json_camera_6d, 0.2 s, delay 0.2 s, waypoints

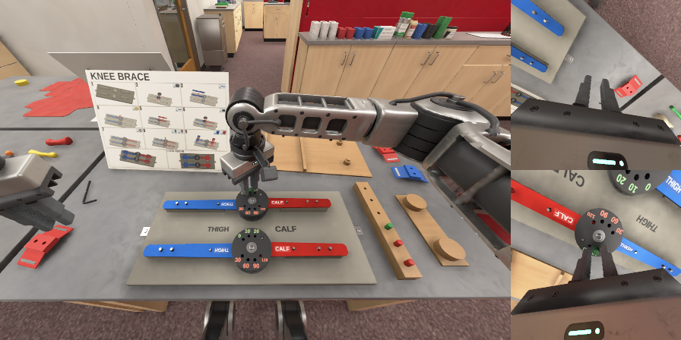R -15 44 438, 0 69 72, -76 47 -44, 19. L -350 88 298, 0 68 73, -92 29 -26, 18. Base. Head 0 47. Camera 429, 0 -68 -73
{"right": {"position": [-0.015, 0.044, 0.438], "rotation": [0.647, 0.551, -0.527, -0.762, 0.470, -0.445], "gripper": 0.019}, "left": {"position": [-0.350, 0.088, 0.298], "rotation": [0.391, 0.674, -0.627, -0.920, 0.289, -0.264], "gripper": 0.018}, "base": [0.000, 0.000, 0.000], "head": [0.000, 0.820]}

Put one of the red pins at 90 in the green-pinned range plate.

{"right": {"position": [0.044, 0.041, 0.403], "rotation": [0.549, 0.591, -0.590, -0.836, 0.390, -0.387], "gripper": 0.026}, "left": {"position": [-0.351, 0.088, 0.299], "rotation": [0.392, 0.670, -0.631, -0.920, 0.290, -0.264], "gripper": 0.018}, "base": [0.000, 0.000, 0.000], "head": [0.000, 0.819]}
